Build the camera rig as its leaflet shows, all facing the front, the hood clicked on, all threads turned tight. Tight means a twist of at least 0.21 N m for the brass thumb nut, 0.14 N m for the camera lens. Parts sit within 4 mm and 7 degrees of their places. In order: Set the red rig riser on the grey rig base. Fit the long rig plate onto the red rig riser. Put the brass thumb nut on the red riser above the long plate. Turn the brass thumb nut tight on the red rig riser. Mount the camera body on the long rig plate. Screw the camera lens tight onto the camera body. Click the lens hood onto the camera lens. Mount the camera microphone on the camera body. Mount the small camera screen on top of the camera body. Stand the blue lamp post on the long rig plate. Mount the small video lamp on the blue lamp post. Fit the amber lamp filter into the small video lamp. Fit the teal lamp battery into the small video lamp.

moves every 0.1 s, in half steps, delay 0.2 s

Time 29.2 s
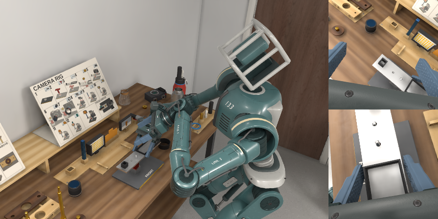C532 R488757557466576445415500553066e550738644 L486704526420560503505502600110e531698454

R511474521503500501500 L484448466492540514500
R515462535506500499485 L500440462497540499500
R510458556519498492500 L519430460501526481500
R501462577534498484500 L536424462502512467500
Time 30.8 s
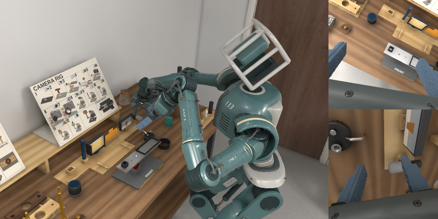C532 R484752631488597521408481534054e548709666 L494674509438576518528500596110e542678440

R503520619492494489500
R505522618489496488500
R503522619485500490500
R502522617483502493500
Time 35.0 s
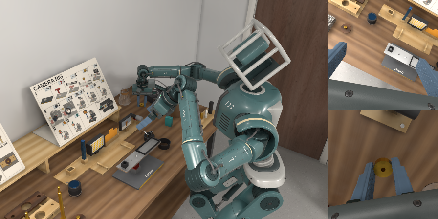C532 R484761672499600499400499496026e560705676 L494674509438576518528500596110e542678440

R490464380498442505500
R490468380498440505500
R492472377498440505500
R494478376498440505500
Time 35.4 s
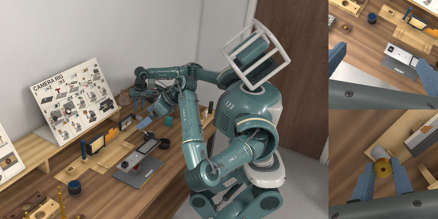C532 R481752643495600497415494448026e554705673 L494674509438576518528500596110e542678440

R494482376500438504500
R494484376502438504500
R496484375503438505500
R500486375503436505500
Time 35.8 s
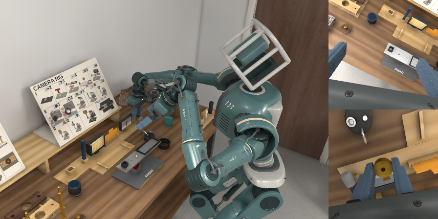C532 R479747616494600495447492415026e544706664 L494674509438576518528500596110e542678440

R501488376502436504500
R503490376502436504500
R506492374504434503500
R509496374505430502500e462498405
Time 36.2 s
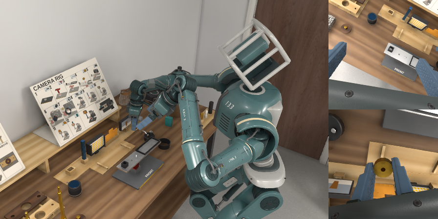C532 R479745593493600494487493401026e533705649 L494674509438576518528500596110e542678440

R514502379504430500500e467494402
R516510387506432499500e475492404
R515512403506438499500
R514512429504454498500
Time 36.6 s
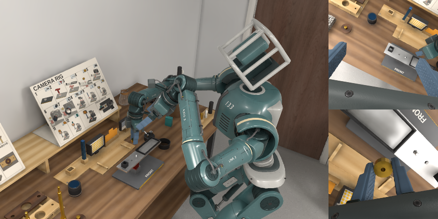C532 R481744562496600495543497410026e524703629 L494674509438576518528500596110e542678440

R508508457502472499500
R504504482502486499500
R502502495
hold
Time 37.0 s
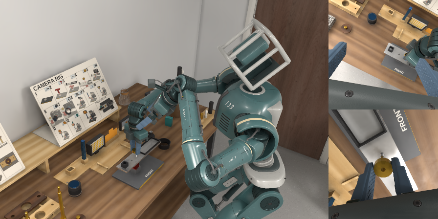C532 R483747549498600498568500427026e521702615 L494674509438576518528500596110e542678440

hold
R501502502
R500504504
R502506508501502502500
R502508508
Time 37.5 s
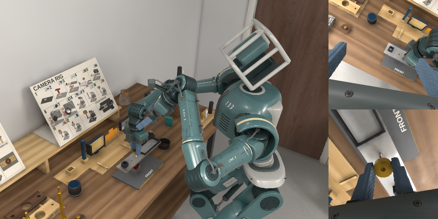C532 R483747549498600498569500427026e521702614 L494674509438576518528500596110e542678440

R503510505
R502510504
R501510502
R500510500
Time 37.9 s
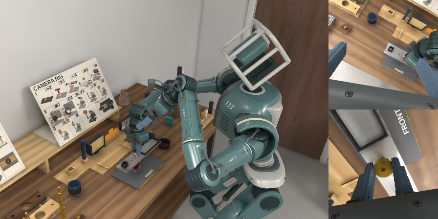C532 R484749550498600499568501427026e522703615 L494674509438576518528500596110e542678440

R499512498
R499512498
R500510500
R500506500
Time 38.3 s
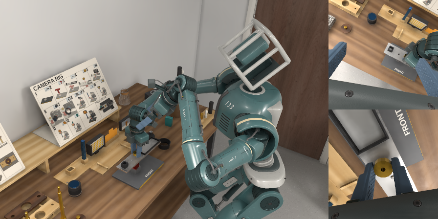C532 R484751550498600499568501427026e522704616 L494674509438576518528500596110e542678440

hold
hold
R500502500500542500500
R500502500497584499500
R500502500497600499500e504518495
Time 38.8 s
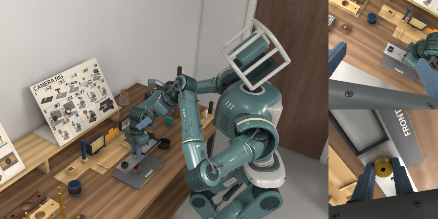C532 R484752550498600498568500427026e522704616 L494674509438576518528500596110e542678440

R498502501497602499500
R497502499497602499500
R497502499497602499500
R499502498497602499500
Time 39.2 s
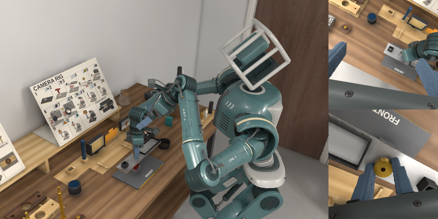C532 R484752550498600498507499400026e523707615 L494674509438576518528500596110e542678440

R499500498497602499500e506520494
R497500499497602499500
R497500499497600499500
R497500499496602502500
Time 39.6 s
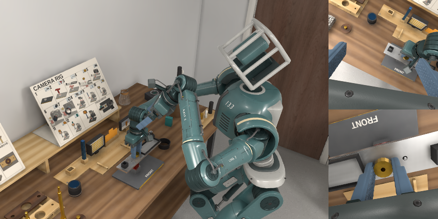C532 R484753550498600499437498423026e524710614 L494674509438576518528500596110e542678440

R497500499496602502500
R497500499498602501500e502504499
R497500499498602501500
R497500499498602501500e499498503
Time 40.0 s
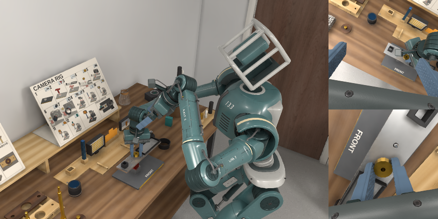C532 R484753550498600499401498487026e525713612 L494674509438576518528500596110e542678440

R497500499496602502500
R497500499496602502500
R497500499498600501500e499496503
R497500499498602501500
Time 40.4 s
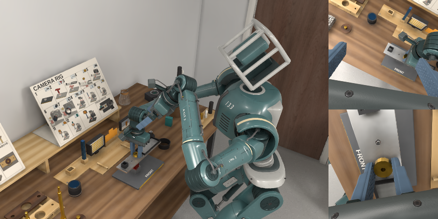C532 R484753550499600499419500558026e525714612 L494674509438576518528500596110e542678440

R498500501498594501500
R498500501498560501500
R498500501500522500500
hold
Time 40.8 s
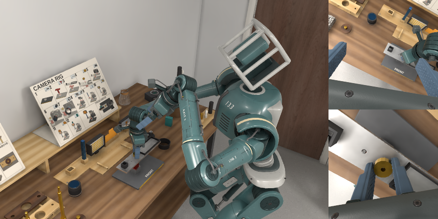C532 R484753550498600499479501598026e525714612 L494674509438576518528500596110e542678440

hold
R498500501500500500510
R498500501500500500509
hold
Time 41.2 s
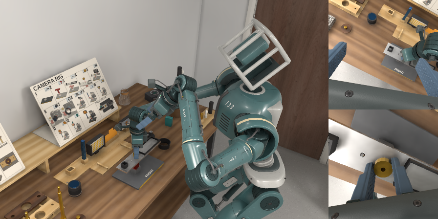C532 R484753550498600499488501599026e525715612 L494674509438576518528500596110e542678440

hold
R500500500501476502500
R500500500501432502500
R502500499501402502500
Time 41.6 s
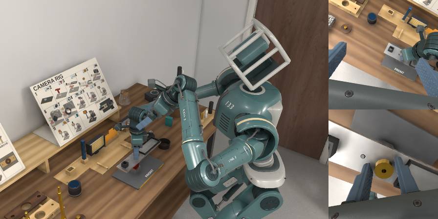C532 R483753550498600499486501599035e525715612 L494674509438576518528500596110e542678440

R502500499503392501500
R500500500504390503500
R498500501504392503500
R500500500503392501500e497490504
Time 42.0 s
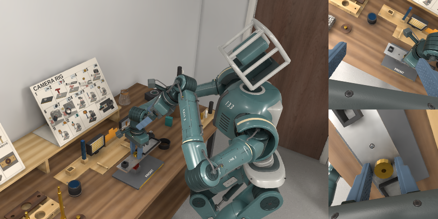C532 R484753550498600499432500573035e524711614 L494674509438576518528500596110e542678440

R500500500503390501500
R502502499503390501500
R500500500501390502500
R500500500501390502500
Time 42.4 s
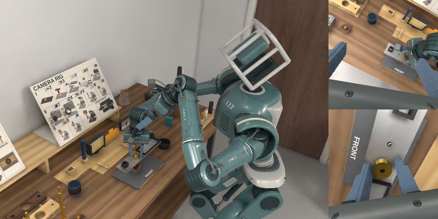C532 R483753550497600499400497491035e523708615 L494674509438576518528500596110e542678440

R500500500503390501500
R500500500503390501500
R500500500503392501500e498492501
R500500500504392503500
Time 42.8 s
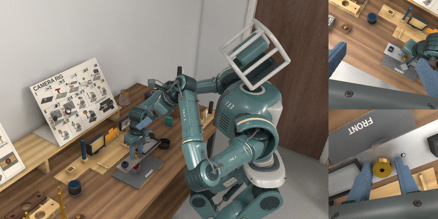C532 R483753550498600499438497421035e522704616 L494674509438576518528500596110e542678440

R500500500504390503500
R500500500503390501500
R500500500503390501500
R500500500501416502500
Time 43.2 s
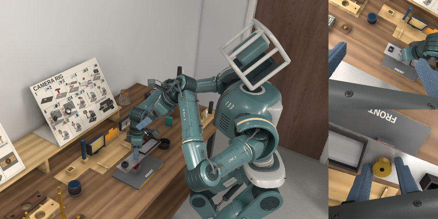C532 R483753550497600499515499401035e521702616 L494674509438576518528500596110e542678440

R500500500500460500500
hold
R500500500500498500500
R500500500500500500474
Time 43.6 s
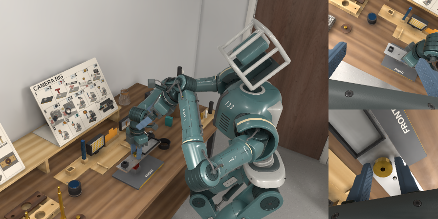C532 R483753550498600498560500420035e521700617 L494674509438576518528500596110e542678440

R500500500
hold
hold
hold
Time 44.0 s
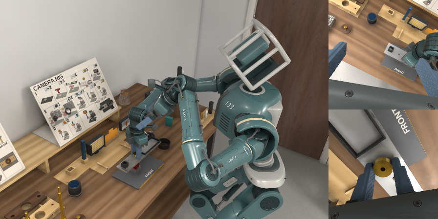C532 R483753550498600498560500420027e521700616 L494674509438576518528500596110e542678440

hold
R502500499500524500500
R500500500499566498500e504514498
R500500500497594499500
R500500500497604499500
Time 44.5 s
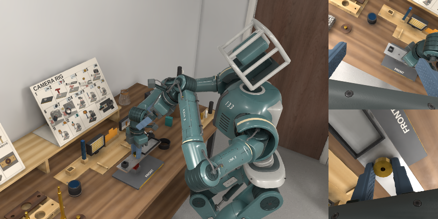C532 R483753550497600499554500416026e521700616 L494674509438576518528500596110e542678440

R500500500497606499500
R499498498497608499500
R499498498497606499500
R499498498497606499500
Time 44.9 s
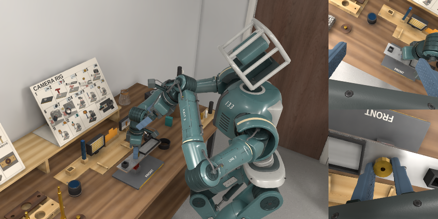C532 R484753550498600499493499400026e522703616 L494674509438576518528500596110e542678440

R499498498496606500500
R499498498496606500500
R497498499496606500500e504518500
R497498499498606501500
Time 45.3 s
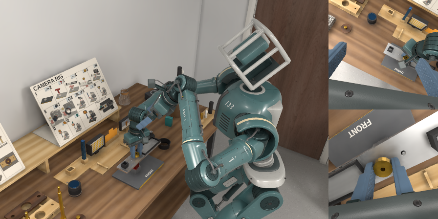C532 R484753550498600499418498442026e522705615 L494674509438576518528500596110e542678440

R497498499498606501500
R497498499498606501500
R497498499496606502500
R497496499496606502500e506520494
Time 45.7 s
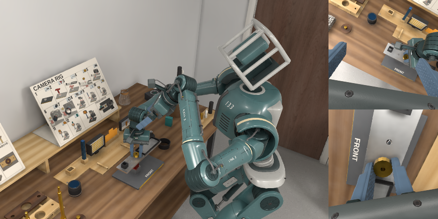C532 R484753550499600499402499517026e523708614 L494674509438576518528500596110e542678440

R497496499498608501500
R497496499498608501500
R496496500498606501500
R496496502498606501500e501502502
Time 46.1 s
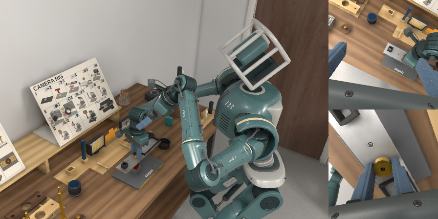C532 R484753550498600499443500582026e524712613 L494674509438576518528500596110e542678440

R498496501497606499500
R498496501497606499500e500502500
R498496501498606501500e498496501
R498496501498606501500
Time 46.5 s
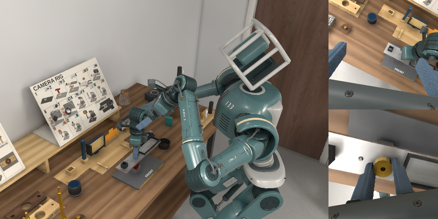C532 R484753550498600498518502598026e525714612 L494674509438576518528500596110e542678440

R498496501497606499500e498496501
R497496499497606499500
R497496499497584499500
R497496499498540501500
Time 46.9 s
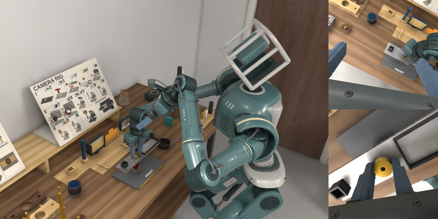C532 R484753550498600499583502556026e525714612 L494674509438576518528500596110e542678440

R499496498499510503500
hold
hold
R497496499499500503510
